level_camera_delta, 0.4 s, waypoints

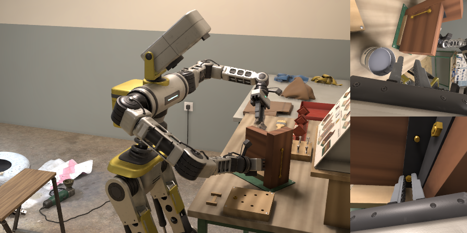R 375 775 1592, 83 26 49, 55 -35 -75, 14. L 378 660 1848, -17 64 -75, -57 -68 -45, 24. Base. Camera 1667, 0 33 94, 100 0 0

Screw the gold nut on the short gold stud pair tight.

R499500503434500451513 L500500500 B500500500
